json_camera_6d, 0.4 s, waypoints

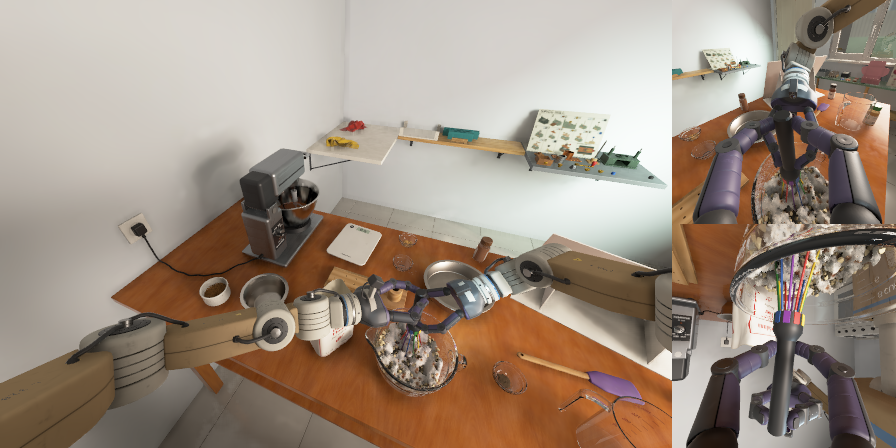R 189 218 582, -87 46 20, 14 61 -78, 14, tips 0 -14 145, 0 17 146. L 177 157 535, 94 -6 32, 30 57 -76, 14, tips 0 15 145, 0 -16 146. Base. Head 1 38. Camera 725, 0 -79 -62
{"right": {"position": [0.189, 0.218, 0.582], "rotation": [0.479, 0.652, 0.588, 0.136, 0.606, -0.784], "gripper": 0.014, "thumb": [0.000, -0.014, 0.145], "index": [0.000, 0.017, 0.146]}, "left": {"position": [0.177, 0.157, 0.535], "rotation": [0.143, -0.817, -0.558, 0.297, 0.573, -0.764], "gripper": 0.014, "thumb": [0.000, 0.015, 0.145], "index": [0.000, -0.016, 0.146]}, "base": [0.000, 0.000, 0.000], "head": [0.025, 0.661]}

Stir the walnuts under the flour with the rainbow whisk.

{"right": {"position": [0.225, 0.239, 0.525], "rotation": [0.483, 0.644, 0.594, 0.133, 0.616, -0.776], "gripper": 0.000, "thumb": [0.000, 0.014, 0.129], "index": [0.000, -0.026, 0.118]}, "left": {"position": [0.208, 0.181, 0.476], "rotation": [0.149, -0.814, -0.561, 0.299, 0.578, -0.760], "gripper": 0.001, "thumb": [0.000, -0.014, 0.129], "index": [0.000, 0.027, 0.118]}, "base": [0.000, 0.000, 0.000], "head": [0.025, 0.661]}
